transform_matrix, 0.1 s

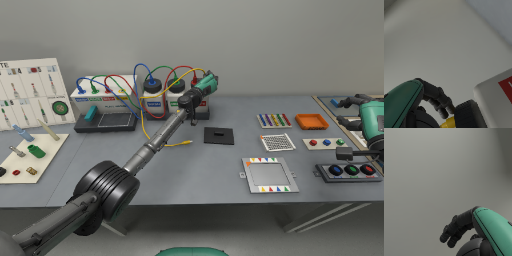R 467 -449 256, 80 -17 -57, 56 -12 82, 22, tips 15 28 124, 24 65 125, 7 65 125, -10 40 66, -21 39 60. L 741 -54 206, 99 15 -7, -16 98 -15, 25, tips 15 -27 125, 23 -66 125, 7 -67 125, -10 -40 66, -21 -39 59. Base. Head 0 43. Camera 109 0 567, 68 0 -73, 0 -100 0
right matrix: 0.212 0.555 0.804 0.467 0.977 -0.121 -0.175 -0.449 0.001 0.823 -0.568 0.256; gripper: 0.022; thumb: 0.015 0.028 0.124; index: 0.024 0.065 0.125; middle: 0.007 0.065 0.125; ring: -0.010 0.040 0.066; little: -0.021 0.039 0.060
left matrix: -0.049 -0.155 0.987 0.741 -0.157 0.977 0.146 -0.054 -0.986 -0.148 -0.072 0.206; gripper: 0.025; thumb: 0.015 -0.027 0.125; index: 0.023 -0.066 0.125; middle: 0.007 -0.067 0.125; ring: -0.010 -0.040 0.066; little: -0.021 -0.039 0.059
base: 0.000 0.000 0.000
head: 0.001 0.756

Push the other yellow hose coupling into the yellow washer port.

right matrix: 0.212 0.555 0.804 0.467 0.977 -0.121 -0.175 -0.449 0.000 0.823 -0.568 0.256; middle: 0.006 0.066 0.125
left matrix: -0.050 -0.155 0.987 0.742 -0.156 0.977 0.146 -0.054 -0.987 -0.146 -0.073 0.206; gripper: 0.022; thumb: 0.015 -0.029 0.124; index: 0.023 -0.065 0.125; middle: 0.007 -0.066 0.125
